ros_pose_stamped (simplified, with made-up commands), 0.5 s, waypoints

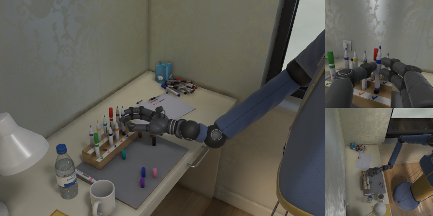R 787 -231 137, 98 18 -3, 18 -98 1, 9, tips 0 -16 177, 15 15 178, -15 15 178. Base. Camera 151 670 922, 39 -74 -56, -87 -48 3
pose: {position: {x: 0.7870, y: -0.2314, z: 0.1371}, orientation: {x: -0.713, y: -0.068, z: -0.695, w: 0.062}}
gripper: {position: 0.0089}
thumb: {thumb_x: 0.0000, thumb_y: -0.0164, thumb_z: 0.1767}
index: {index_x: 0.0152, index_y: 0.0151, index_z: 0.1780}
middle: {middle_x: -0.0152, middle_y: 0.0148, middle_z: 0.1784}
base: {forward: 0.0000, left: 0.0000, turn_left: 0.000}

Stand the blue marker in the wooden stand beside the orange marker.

pose: {position: {x: 0.7866, y: -0.2295, z: 0.1242}, orientation: {x: -0.712, y: -0.068, z: -0.696, w: 0.062}}
gripper: {position: 0.0000}
thumb: {thumb_x: 0.0000, thumb_y: -0.0120, thumb_z: 0.1751}
index: {index_x: 0.0152, index_y: 0.0116, index_z: 0.1764}
middle: {middle_x: -0.0152, middle_y: 0.0108, middle_z: 0.1771}
